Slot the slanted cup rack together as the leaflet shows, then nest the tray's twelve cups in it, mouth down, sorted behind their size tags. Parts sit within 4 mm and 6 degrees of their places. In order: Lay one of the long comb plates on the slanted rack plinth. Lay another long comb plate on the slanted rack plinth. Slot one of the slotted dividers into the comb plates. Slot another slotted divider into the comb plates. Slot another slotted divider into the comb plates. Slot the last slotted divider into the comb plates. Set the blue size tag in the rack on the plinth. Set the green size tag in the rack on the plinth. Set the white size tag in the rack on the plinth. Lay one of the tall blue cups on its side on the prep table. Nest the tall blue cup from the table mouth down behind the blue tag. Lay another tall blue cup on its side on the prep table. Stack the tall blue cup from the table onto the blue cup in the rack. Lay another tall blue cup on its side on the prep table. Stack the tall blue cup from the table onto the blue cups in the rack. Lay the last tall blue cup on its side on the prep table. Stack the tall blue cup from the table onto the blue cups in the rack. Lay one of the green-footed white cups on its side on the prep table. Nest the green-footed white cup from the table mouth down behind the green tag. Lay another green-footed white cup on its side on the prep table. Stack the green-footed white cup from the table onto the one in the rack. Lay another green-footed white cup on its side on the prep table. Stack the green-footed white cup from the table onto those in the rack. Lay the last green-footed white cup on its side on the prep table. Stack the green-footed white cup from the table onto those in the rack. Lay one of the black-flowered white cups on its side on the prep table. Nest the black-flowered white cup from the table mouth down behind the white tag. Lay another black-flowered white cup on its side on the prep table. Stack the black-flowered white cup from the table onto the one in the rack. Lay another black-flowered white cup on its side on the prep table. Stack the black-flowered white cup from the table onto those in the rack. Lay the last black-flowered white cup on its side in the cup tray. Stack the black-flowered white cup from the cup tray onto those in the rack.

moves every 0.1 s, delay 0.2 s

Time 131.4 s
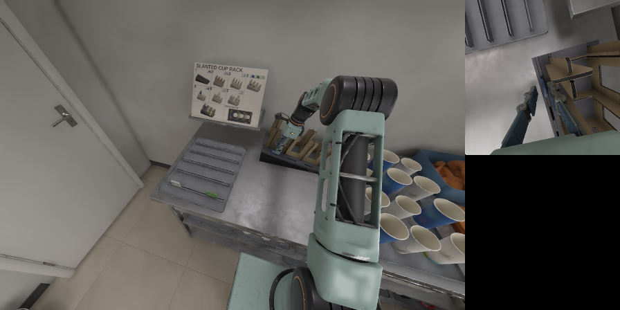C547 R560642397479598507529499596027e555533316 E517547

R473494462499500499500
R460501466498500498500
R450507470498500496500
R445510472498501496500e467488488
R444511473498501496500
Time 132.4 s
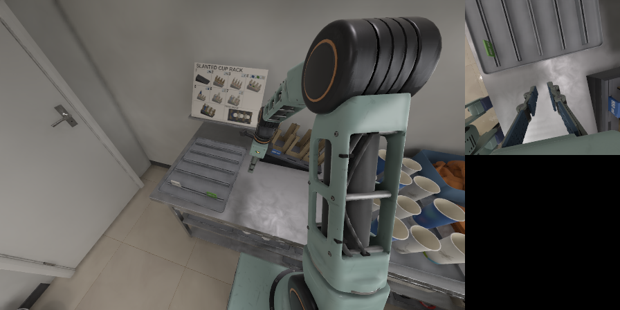C547 R518642364489599504530500595027e532513296 E517547

R443511474498500496500
R443511474499500497500
R447510475499501497500e465507492
R456508479499501497500e469507492
R468506485499500498500e479506495
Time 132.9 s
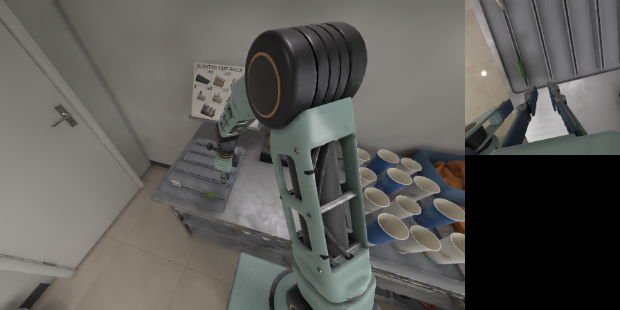C547 R488648349496600501531500595027e515515293 E517547

R484503492
R494501497
hold
hold
hold
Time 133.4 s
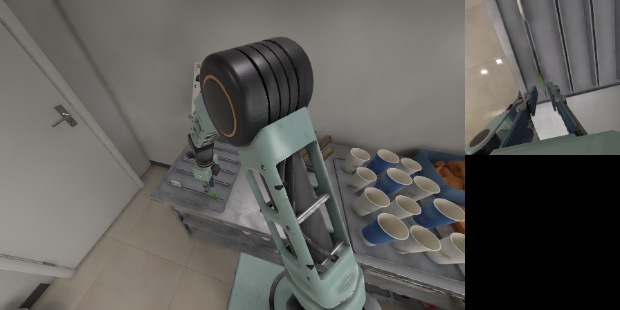C547 R473651342500600500532500595027e504517290 E517547

R500503500
R499507500
R499513500
R499518500
R500519500
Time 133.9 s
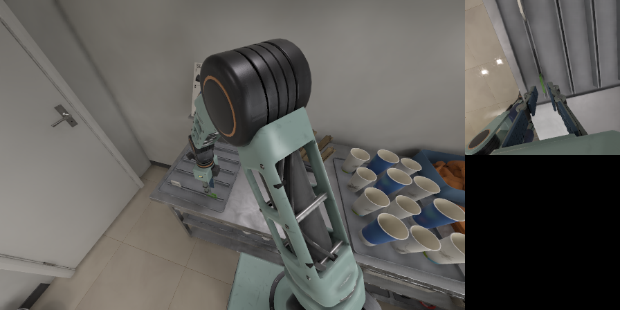C547 R473652342499600500532500595027e504518291 E517547

R500518500
R500514500
R500509500
R500504500
hold
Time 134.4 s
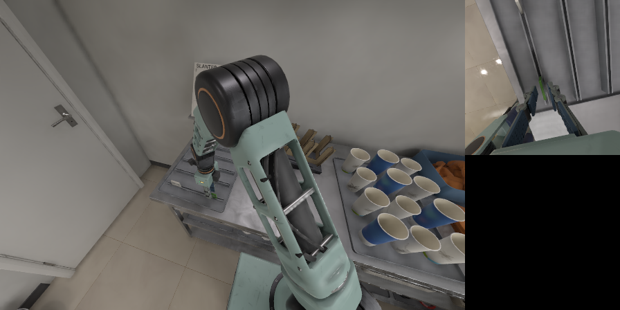C547 R473662342499600500532500595027e501523295 E517547

hold
hold
R500500500500500500473
hold
hold
hold
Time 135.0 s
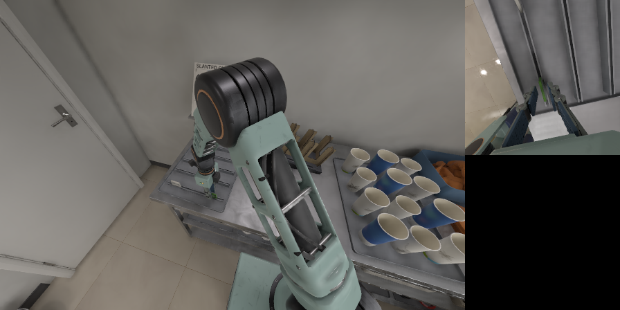C547 R473663342499600500532500595025e501523296 E517547

hold
hold
R500497500
R500492500
R504484501
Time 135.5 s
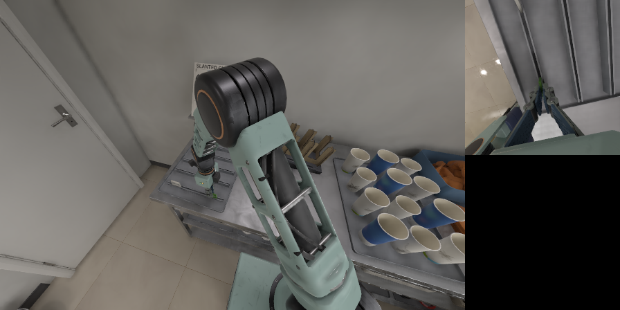C547 R473663342499600500532500595005e501523296 E517547

R510476503
R524475507500500501500
R540481512500500502500
R552488516500500503500
R558492518501500503500
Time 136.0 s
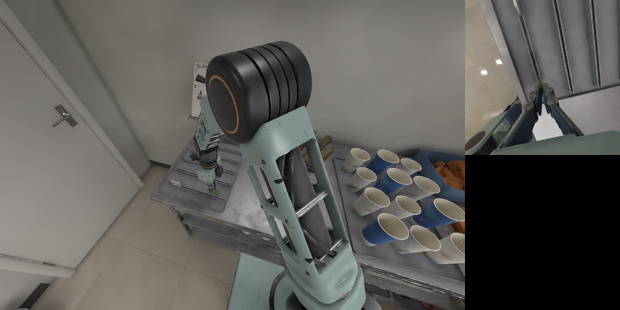C547 R478653344499600501532500595005e507517292 E517547

R561494519501499503500
R562495519501499503500e533497506
R563495520501500503500e532499506
R562495520501500502500e533500506
R561494519502499502500e533502506
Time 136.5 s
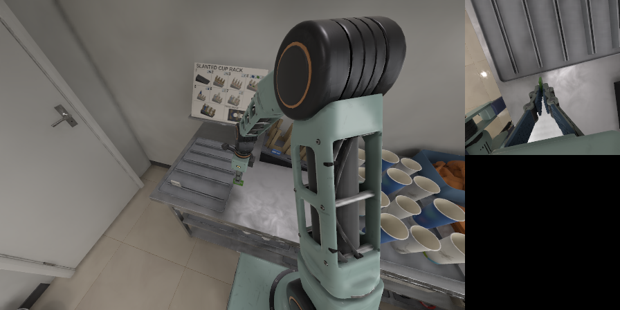C547 R508649354492600502531501595005e526513295 E517547

R562495519502499503500e532504507
R561495519501500503500
R562495519501500503500
R562495519501499503500
R561495519502499503500
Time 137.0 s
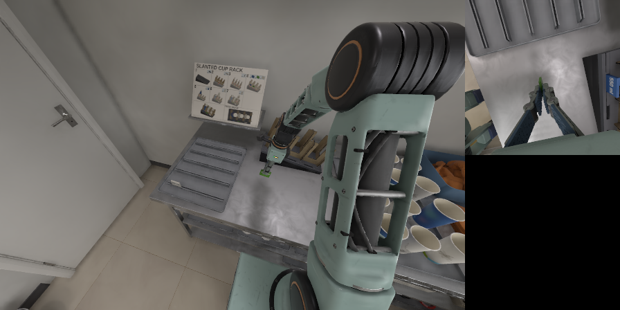C547 R542646364486599504530500595005e544515299 E517547

R558495520502500502500
R553496521501500502500
R541499524
R527502527501500500500
R516505529
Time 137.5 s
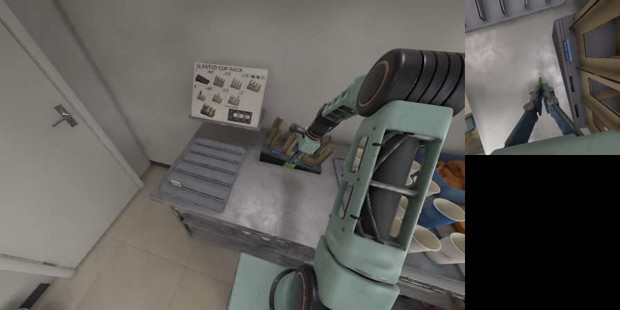C547 R574643375481598506529500596005e562523305 E517547

R509507528
R505507524
R503505517
R502503509
R500502503
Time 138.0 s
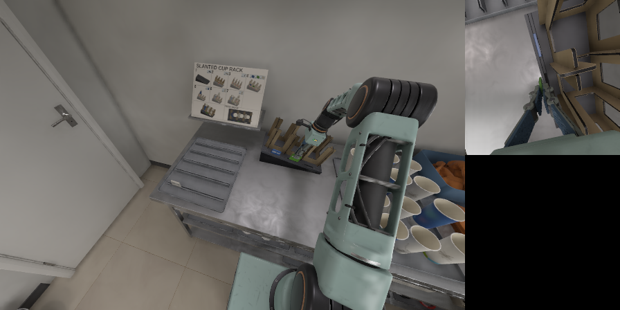C547 R583645389480598506529500596005e567535313 E517547

R500500501
hold
R500500500500500501500
R500500500
hold
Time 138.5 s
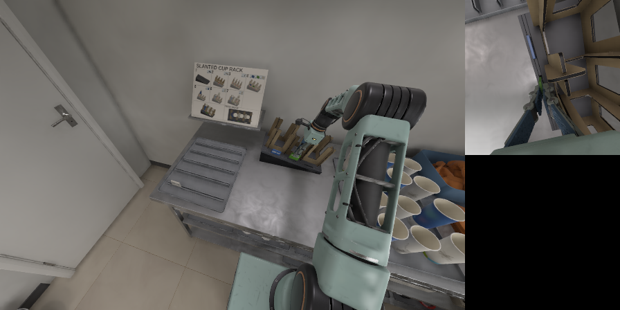C547 R583646392480598507529499596005e568537315 E517547

hold
R499501500
R499503500
R498505501
R498507501
R498508501
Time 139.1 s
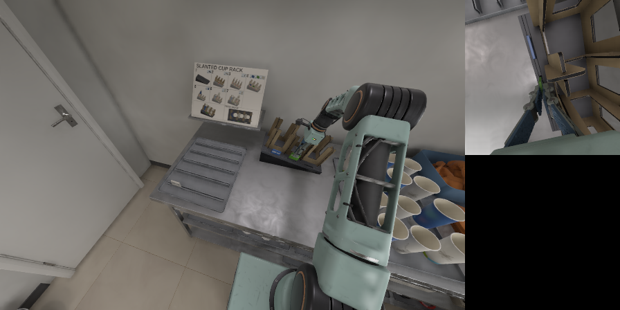C547 R583647392480598507529500596005e568537315 E517547

R498508500
R498508500e498504504
R498507501e498504504
R499505501e499503503
R500503500e500501501
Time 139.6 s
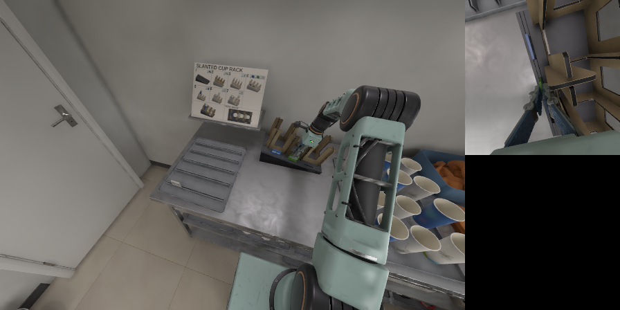C547 R582651392480598507529500596005e568539317 E517547

Re500501500
hold
hold
hold
R500501500500500500521
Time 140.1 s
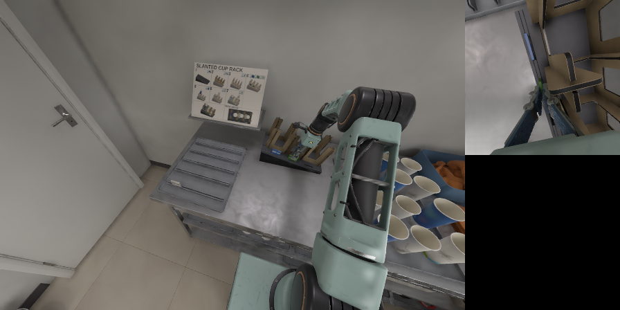C547 R582652393479598507529500596005e568540317 E517547

hold
hold
hold
hold
R501500500
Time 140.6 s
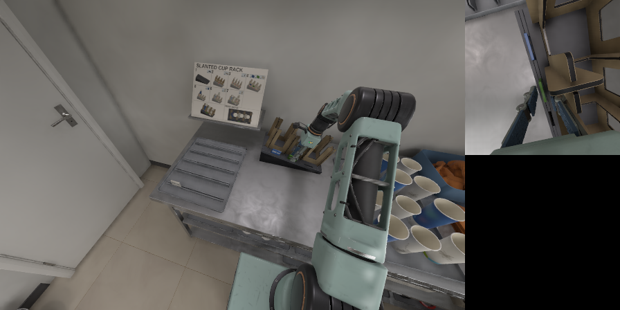C547 R582652393479598507529500596027e568540317 E517547

R501497500
R501493499
R501487496
R501481491
R499479483
R494481471
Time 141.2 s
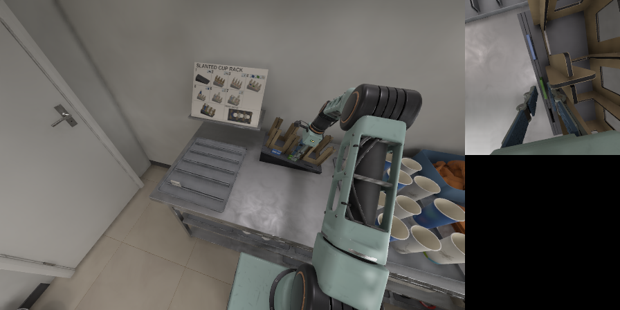C547 R582648391480598507529499596027e568538316 E517547

R485486467
R474491470
R461496478499500499500
R449501486498500498500
R443503491498500498500e468488497
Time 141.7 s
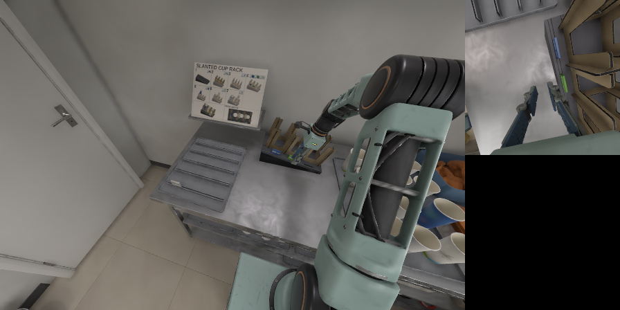C547 R574641377480598507529499596027e564524305 E517547

R441504493499500498500
R439504493499500498500
R439504493499501498500
R439505494499501498500
R440504494499500498500
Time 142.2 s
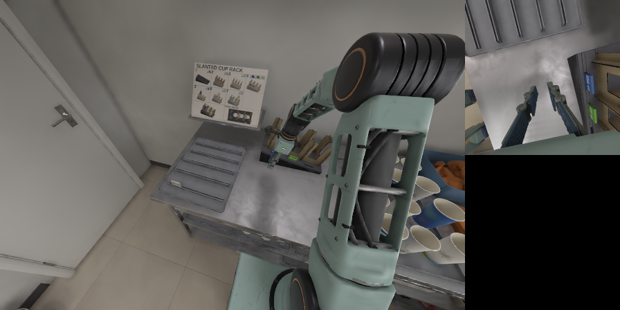C547 R543642372484599505530499596027e548517301 E517547

R439504493499500498500
R440504493499500498500
R439504493499500498500
R439504494499500498500e465506500
R440505493499500498500e464508499
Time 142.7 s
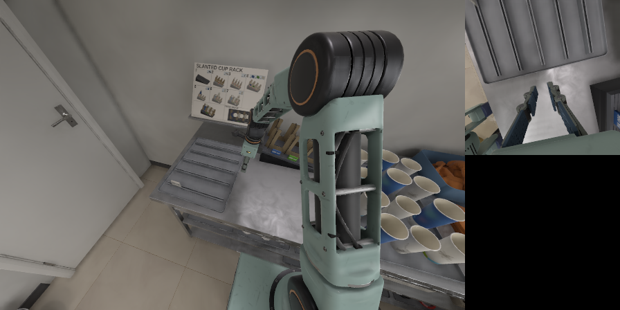C547 R510645368488599504530500595027e531516301 E517547

R440505493499501498500
R439504493
R438504493500500498500
R440504494500500498500
R438504494499500498500
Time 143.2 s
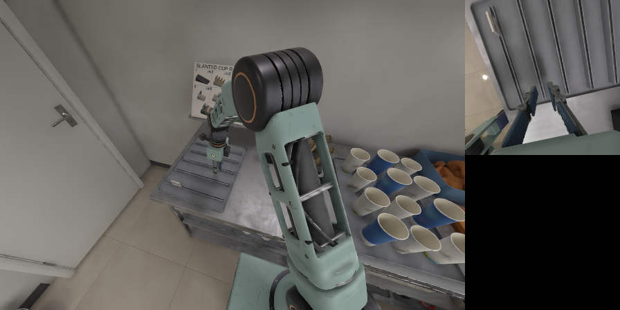C547 R477647364493600502531500595027e512521300 E517547

R439504494499500498500
R439504493500500498500
R441504493500500499500e465525496
R444504494500501499500
R453504495500501499500
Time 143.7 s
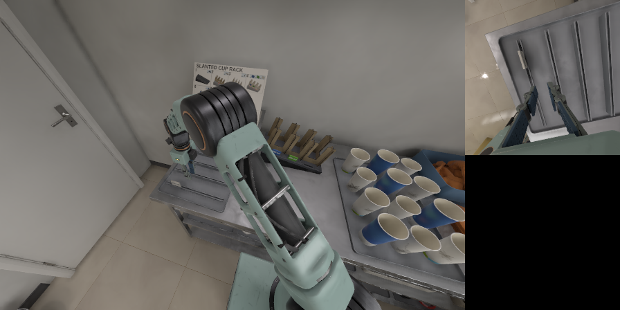C547 R444649360498600500531500595027e494532300 E517547

R467503497500500499500
R481501498
R493501499
R499500500
hold
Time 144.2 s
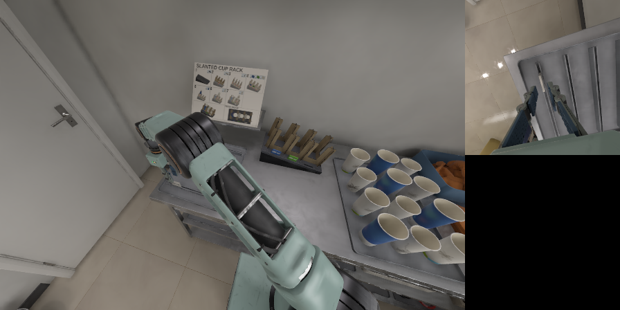C547 R425651358500600500532500595027e481545299 E517547

hold
R500503500
R500507500
R500514500
R500518500
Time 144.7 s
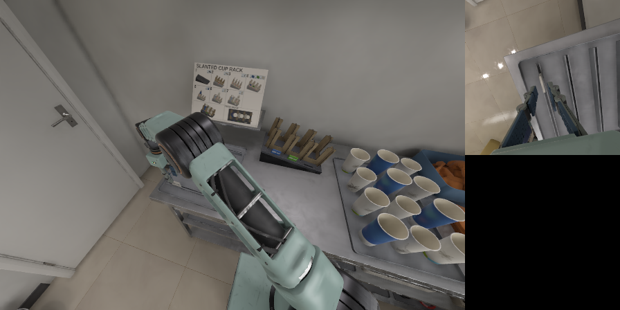C547 R425652358499600500532500595027e481545299 E517547

R500520500
R499518500
R500514500
R500509500
hold
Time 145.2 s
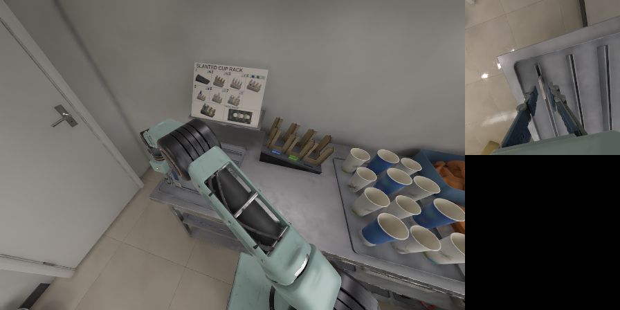C547 R425661358500600500532500595027e479549301 E517547

hold
hold
R500500500500500500473
hold
hold
hold
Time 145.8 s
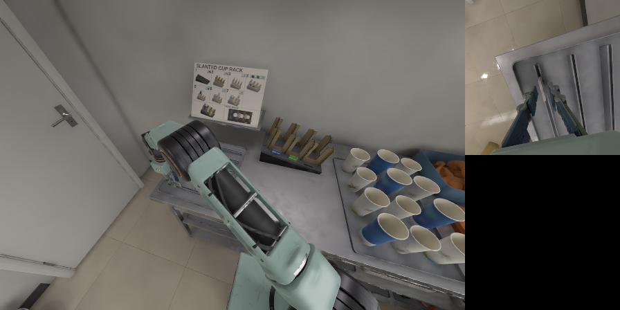C547 R425663358499600500532500595025e479550302 E517547

hold
hold
R500499500
R500495500
R501489500
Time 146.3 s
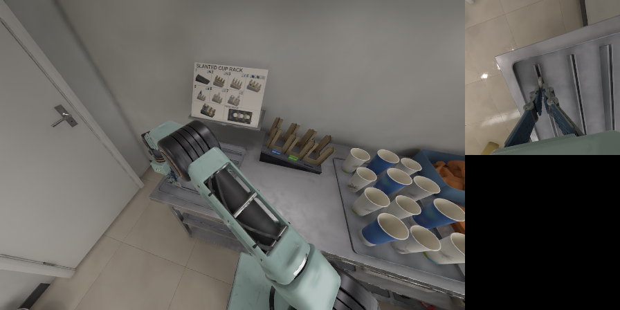C547 R425663358499600500532500595005e479550302 E517547

R507480500
R515475501
R532479501500500501500
R547487502500500502500
R558493503500500502500
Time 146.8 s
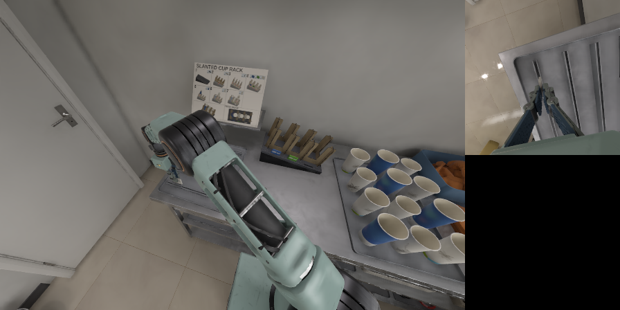C547 R430654358499600500532500595005e482544300 E517547

R562496504500500501500
R564498504500499501500e533476500
R564499504500499502500e533479500
R564498504
R563498504500500501500
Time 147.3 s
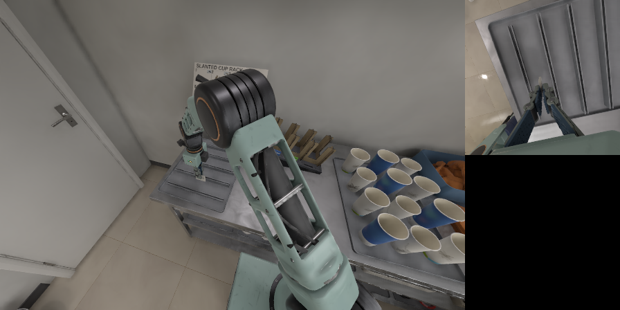C547 R462651360494600502531500595005e500527300 E517547

R562499504500500501500
R563499503501500502500
R563498503
R563498503500500501500
R563498504500499501500
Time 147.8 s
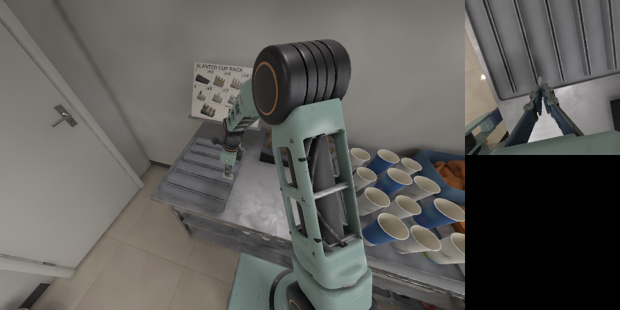C547 R496650362491600503531500595005e519519300 E517547

R563499504500499502500
R564499504501500502500
R563498504e531500500
R564498504501500501500e530501501
R563499504501500502500e531504502
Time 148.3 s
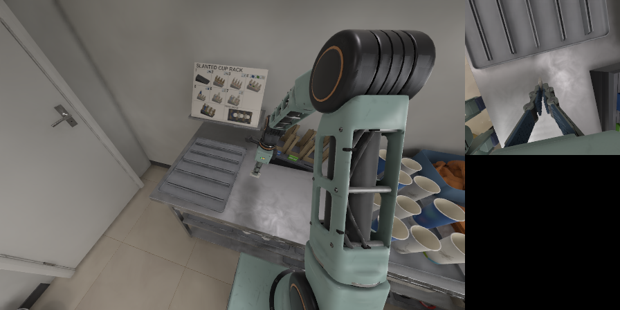C547 R530649365487599504530500595005e539516301 E517547

R564499503
R562499503500499502500
R563498503500499502500
R564499504501500502500
R564499503
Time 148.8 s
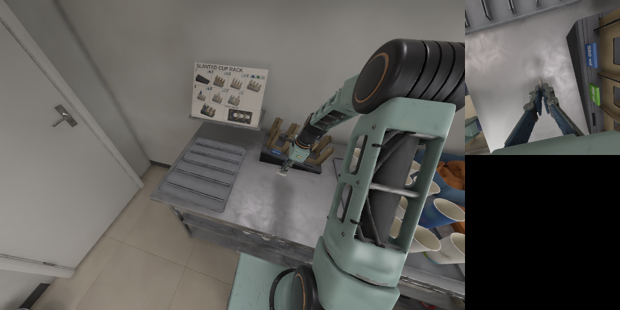C547 R565648367483598505529500596005e556519302 E517547

R562499504501500501500
R555499507501500501500
R546501512501500501500e522521509
R533502519
R520504524
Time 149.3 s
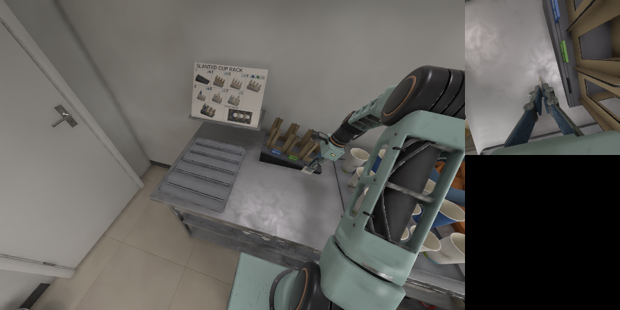C547 R597648370480598506529500596005e574527303 E517547

R511506527
R506507526
R504507520
R502505513
R501502506
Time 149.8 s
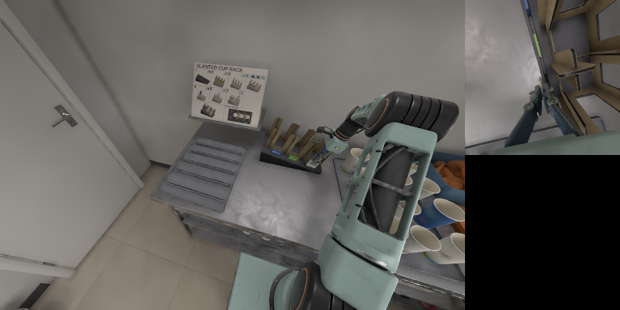C547 R606650383480598506529500596005e580540311 E517547

hold
hold
hold
R499501500
R499502501500499501500
R499504501
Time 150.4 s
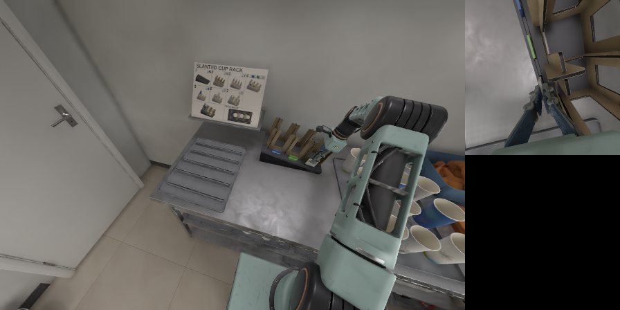C547 R606651385480598507529499596005e580543313 E517547

R499506500
R499507500
R498508501
R498508501
R498509500
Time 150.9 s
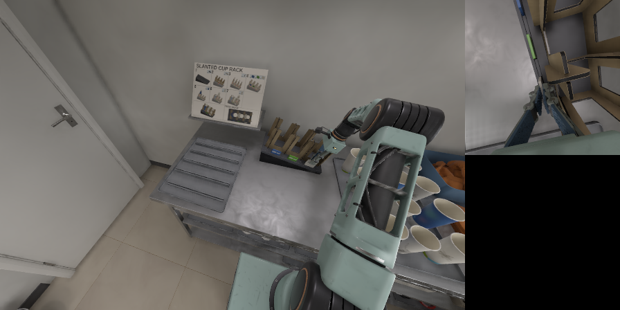C547 R606654385479598507528500596005e581545314 E517547

R499507500
R499504500
hold
hold
R500501500500500500521
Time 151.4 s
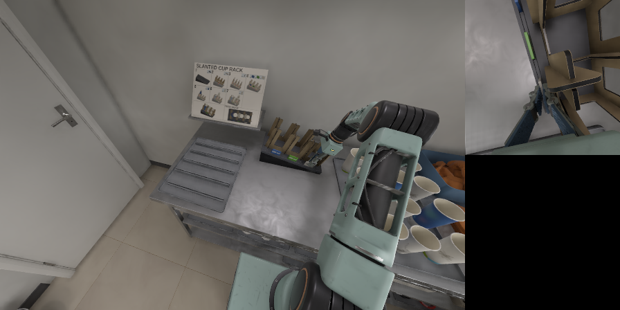C547 R605657386479598507528499596005e581546314 E517547

hold
hold
R500500500
hold
hold
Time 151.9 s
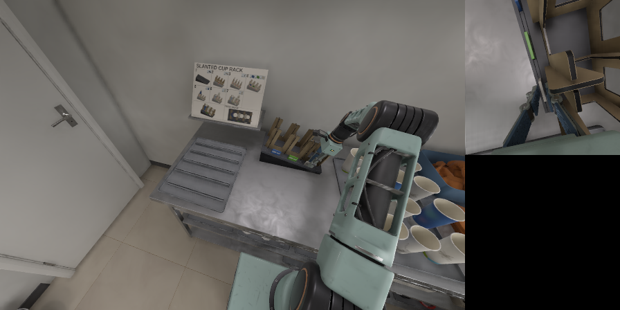C547 R605658386479598507528499596023e581546314 E517547

R501498500
R502493500
R502487497
R501481492
R499479482
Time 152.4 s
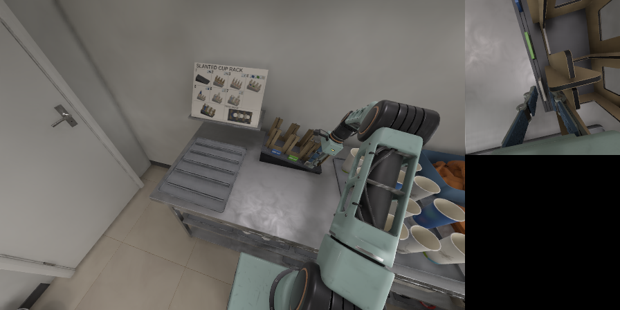C547 R605656386479598507528499596027e581546314 E517547

R496480471
R498482461498501498500
R503483455495503493500
R512483453491506487500e471469486
R521480452487508481500e464474492
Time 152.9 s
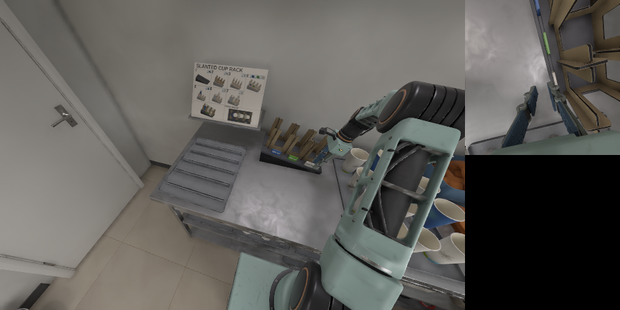C547 R605646374481598507529499596027e578532305 E517547

R528479451485510478500e463481496
R531479450484510476500
R532478450484511475500
R531477451484511475500
R531477450483511474500
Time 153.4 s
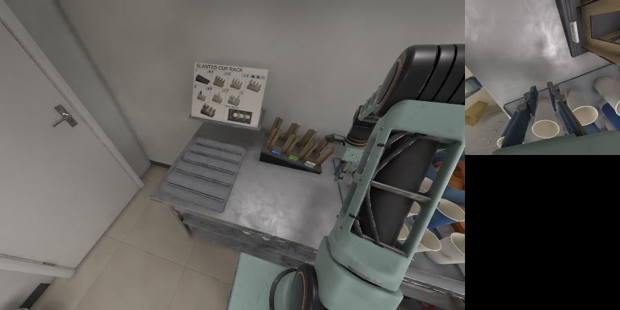C547 R616636347514598486544506589027e561518299 E517547

R531478450483510474500
R530478452484510475500
R530478453485510476500
R525481462487508480500
R517486473490506485500e488516519
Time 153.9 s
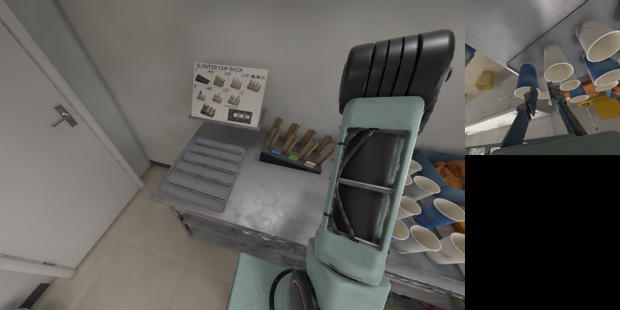C547 R633624320548575455564505577027e548519303 E517547

R510491485494503491500
R504496495497501496500
hold
hold
R501507499500500499500
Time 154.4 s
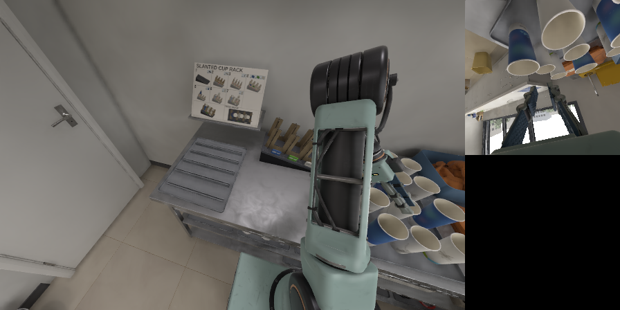C547 R641618308558556441571500570027e544524310 E517547

R503515497
R505525496
R506531495499500500500
R505531495
R505527495
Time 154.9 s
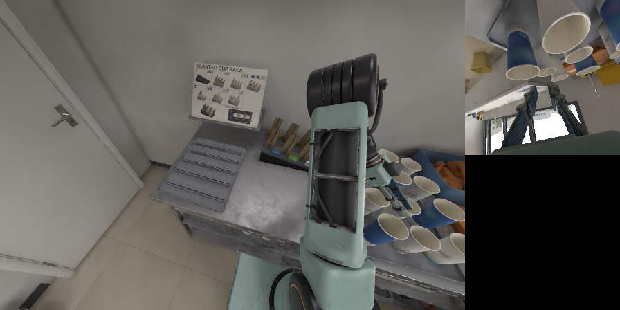C547 R642624307559555441571500570027e545528313 E517547

R504519496
R502512497
R501505499
R500501500
hold
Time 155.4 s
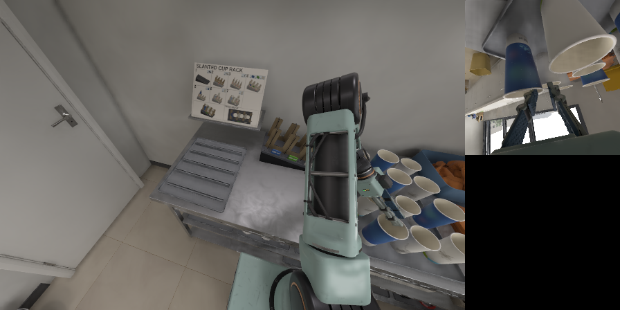C547 R644637304559554440571500570027e547536320 E517547

hold
R500500500500500499473
hold
hold
hold
hold
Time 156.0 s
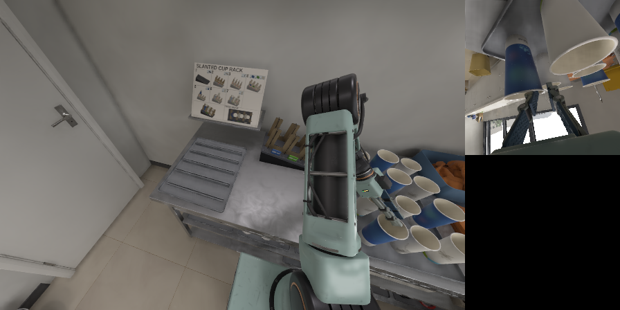C547 R644637304559554440571500570018e547537320 E517547

hold
hold
hold
R499496501501500501500
R498489502502499502500
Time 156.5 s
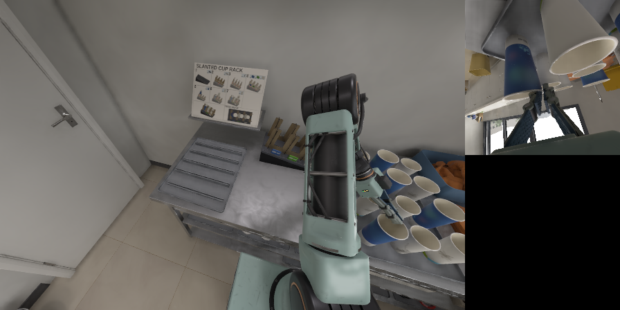C547 R644637304559554440571500570006e547537320 E517547

R494482504505499506500
R488480509510498513500
R482485514515497519500
R478495518518496523500
R475503520520496526500
